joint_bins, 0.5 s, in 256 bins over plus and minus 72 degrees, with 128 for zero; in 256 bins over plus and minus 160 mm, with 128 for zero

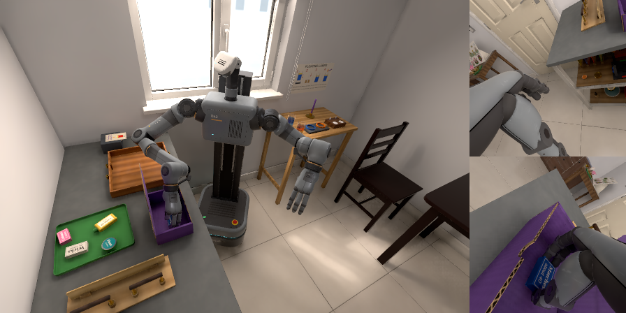R joints 30 55 -47 120 29 -67 26, 567 -157 30, 15 -25 -96, 83 56 -1, 49, tips 17 15 124, 27 81 125, 6 80 125, -14 43 56. L joints 2 61 21 130 72 -89 10, 481 358 202, 0 0 -100, -94 34 0, 96, tips 17 13 122, 29 -106 123, 6 -107 125, -18 -107 121. Torso joints 564. Base. Camera 1098 133 860, -78 -6 -62, -14 99 9

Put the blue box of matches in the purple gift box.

127 127 127 127 126 129 128 147 128 118 129 128 134 128 128 134 129 128 128 128 128 128 128 128 128 128 128 255 128 128 128 128 128 128 128 128 128 128 128 128 128 128 128 128
